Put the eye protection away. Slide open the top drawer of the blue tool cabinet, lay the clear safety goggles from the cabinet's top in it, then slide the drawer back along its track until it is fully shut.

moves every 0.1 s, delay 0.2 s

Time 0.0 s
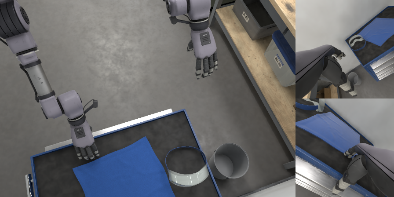C566 R443752317500600500531500405096t515488623i526605624m505606625r484606622l460602603e396646383 L543694377500600500469500595096t515512623i526395624m505394625r484394622l460398603e506672471

hold
R498497493497500501500t500503501i500497501m500496500r500496500l501497501 L500500498t500497501i500503501m500504500r500504500l501503501
R494492482493501502500t500507501i499493501m500493500r501493500l501495503 L499499494499501500500t500493501i499507501m500507500r501507500l501505503
R492490476491502503500t500510501i499490501m500490500r501490500l502493504e493520516 L498498491498501500500t500490501i499510501m500510500r501510500l502507504
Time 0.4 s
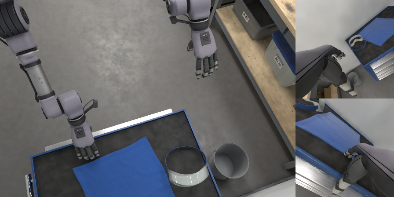C566 R443752317500600500531500405096t515488623i526605624m505606625r484606622l460602603e396646383 L543694377500600500469500595096t515512623i526395624m505394625r484394622l460398603e506672471

R490490480491502503500t500511500i499489500m500489500r501490500l501494503e489534530 L498498491497501500500t500489500i499511500m500511500r501511500l501506503
R489492488490503503500t500511500i499490500m500489500r501489500l501494503e491530528 L499499493498501501500t500489500i499510500m500511500r501511500l501506503
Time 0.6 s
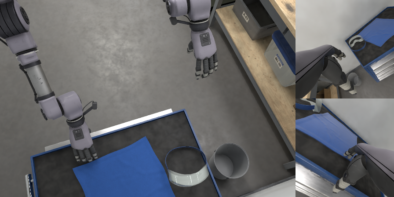C566 R441750312498600493530494405092t515493624i525600626m505601625r484601622l461598605e396646383 L543694376500600499470501595092t515507624i525400626m505399625r484399622l461401605e506672470

R489490487489503503500t500511500i499490500m500489500r501489500l501494502 L499499492498501501500t500493501i500502500m500502500r501506500l501505502
R486489486487504503500t500511500i499490500m500489500r501489500l501493502 L498497488497501500500t500498500i500499500m500501500r500501500l500501500
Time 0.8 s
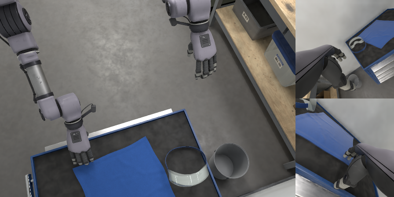C566 R439748308496599487529489405079t515500624i525593626m505594625r485594622l462593607e394653388 L543694374500600497471503596079t515500624i525407626m505406625r485406622l462407607e506672469

R478489488484506504500t500511500i499490500m500489500r501489500l502491501 L496497486497502500500t500498500i500502500m500502500r500501500l501503501
R473490493483508504500t500511500i499489500m500489500r501489500l502490500 L496498486497502500500t500493500m500503500r500502500l501503501
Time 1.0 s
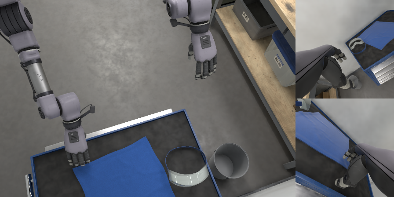C566 R437746305494598479527482405066t515506624i524587626m505588625r486587622l463590609e393656392 L543693372499600496471504596072t515496625i524409626m505408625r485410622l463409608e506672468

R472489495482508504500t500503500i500499500m500499500r500495500l502492500 L498498486497502501500t501476498i499513500m500507499r500503500
R468491500481507504500t501516498i499492499m500496499r500495500l502493500 L497497485497502501500t500499500i500500499m500502500
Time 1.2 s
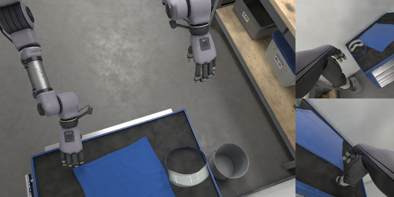C566 R431744302490594469523471407053t515513624i524581626m505581625r486581622l464584610e392660397 L542693369499600494473506596070t515495625i524410626m505409625r485410622l463412609e505672465

R464492505481507504500t500499500i500497500m500498500r500498500l500499500 L497497485497502500500t500506500i500499500m500501500
R461492511482506504500t500501500i500495500m500495500r500497500l501497500 L496497485496501500500
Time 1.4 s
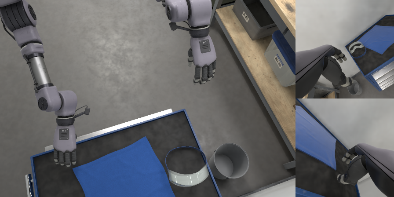C566 R425741301486589457518460410047t515516624i523578626m505578625r487577622l465579609e391664403 L541692366498600492474508596053t516483624i524416626m505413625r486412622l464413610e504672463

R459493516481505504500t500505499i500496499m500498500 L497497485496501500500i500499500
R458494523481504505500t501522495i499489498m500495499 L497498486497502501500
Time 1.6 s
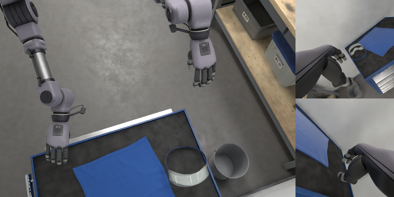C566 R417739301482583447515449415038t516521624i523574625m505576625r487575622l466577609e390668409 L540692362498599489475510596063t515491625i524413625m505413625r486412622l464414610e503671461

R458494530481503505500t499500500i500501500m500499500 L497497485497502501500
R460495538481501504500l500499500 L497497485497501500500
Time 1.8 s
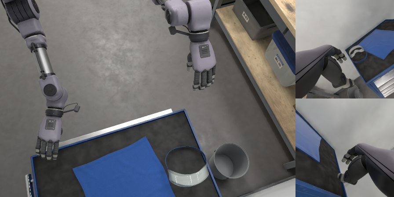C566 R409738305478574437514439422035t516523624i523571625m505574625r487574622l466575609e388671417 L540691359498599487476512596066t515494625i524413626m505413625r486412622l464414610e502671459

R464496545481498504500t499487503 L496498485497501500500
R473497550481496503500i500502500 L496498486497502500500
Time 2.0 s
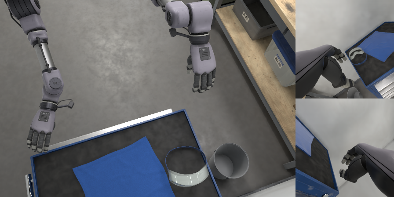C566 R400736311475565428515429431026t515530623i522569625m505572625r487574622l466575609e387674424 L539690356496599485478514596066t515494625i524413625m505413625r486412622l464414610e502671456

R479498555482494501500 L496497485497502500500
R486499558484491498500 L496497485497502500500
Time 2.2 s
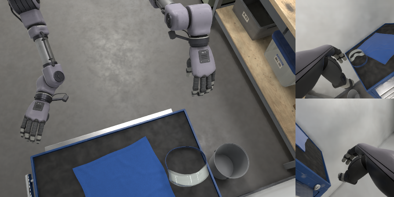C566 R393734320475555420518422441037t515521624i523573625m505573625r487574622l466574609e384676433 L538690353496598483478516596066t515494625i524413625m505413625r486412622l464414610e501670454

R490500558486489497500 L496497485497501501500
R494501556488488495500 L496497485498501501500
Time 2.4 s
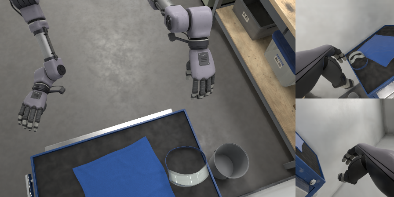C566 R389733331479544413521415452038t515520625i523573625m505573625r487574622l466574609e382677441 L538689349496598481480518596066t515494625i524413625m505413625r486412622l464414610e501670452

R496501557490488493500 L495497485498502500500
R498501557492487492500 L495498486498502500500
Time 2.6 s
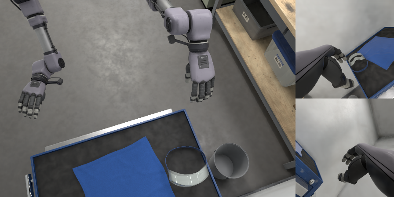C566 R388733343488537408522410462038t515520625i523573625m505573625r487574622l466574609e379677448 L537689346495598479481520596066t515494625i524413625m505413625r486412622l464414610e500669449

R501501558494486491500 L496497485497501501500
R502500557496485489500 L496497485497501501500
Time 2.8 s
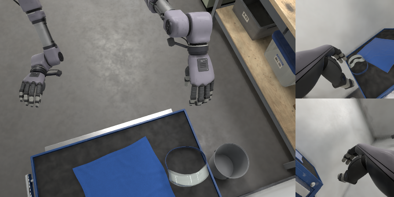C566 R388732354498531405520407469038t515520625i523573625m505573625r487574622l466574609e376677454 L536688343495597478482521596066t515494625i524413625m505413625r486412622l464414610e499668447

R503500555497485488500 L495497486498502500500
R503500547498487490500 L495498488498502500500
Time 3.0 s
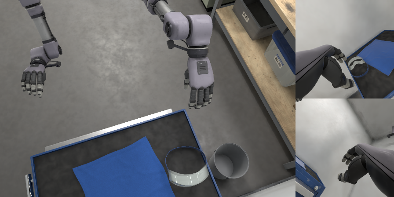C566 R388732366510527404517405475038t515520625i523573625m505573625r487574622l466574609e374676459 L535688340494597476483523596066t515494625i524413625m505413625r486412622l464414610e499667444

R503499536499489492500 L497498489
R502499521500494495500 L499499494
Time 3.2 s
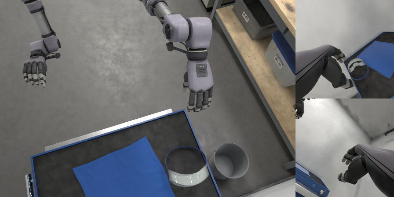C566 R390732377522524406511403478038t515520625i523573625m505573625r487574622l466574609e372676465 L534687337493597475484524596066t515494625i524413625m505413625r486412622l464414610e498666442

hold
R500501501500499499500
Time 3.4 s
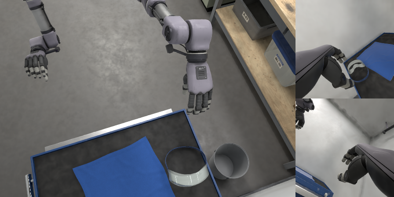C566 R390732384529523407508403479038t515520625i523573625m505573625r487574622l466574609e371675467 L533687335493596474485525596066t515494625i524413625m505413625r486412622l464414610e498666440

hold
hold
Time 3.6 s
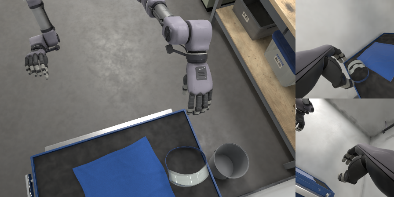C566 R391732385530523407507403478038t515520625i523573625m505573625r487574622l466574609e371674469 L533687335493596474485525596066t515494625i524413625m505413625r486412622l464414610e498665440

hold
R500503500e500503500 L500503500e500503500
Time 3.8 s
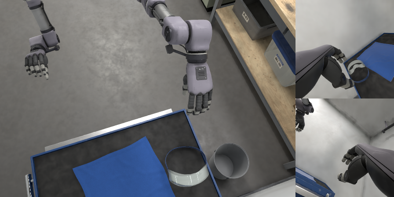C566 R391732385531523408507403478038t515520625i523573625m505573625r487574622l466574609e371675468 L533687335493596474485525596066t515494625i524413625m505413625r486412622l464414610e498665440

R500508500e500509500 L500509500e500509500
R500515500e500516500 L500516500e500516500
R500521500e501521498 L500521500e500521501
